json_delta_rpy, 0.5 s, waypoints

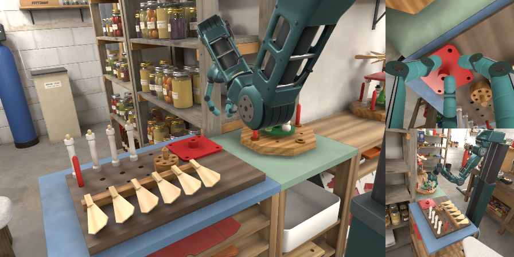R 502 -39 953, 0 1 -100, -62 78 0, 28, tips 0 -22 152, 19 11 152, -20 11 152. Base. Camera -216 317 1213, 88 -30 -36, -35 -94 -6

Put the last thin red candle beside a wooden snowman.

{"arm": {"position": {"x": -8.3, "y": 202.2, "z": 0.6}, "rotation": {"roll": 0.0, "pitch": 0.2, "yaw": 13.4}, "thumb": {"thumb_x": 0.0, "thumb_y": -0.5, "thumb_z": 0.0}, "index": {"index_x": 0.7, "index_y": 0.4, "index_z": 0.1}, "middle": {"middle_x": 0.0, "middle_y": 0.0, "middle_z": 0.5}}}
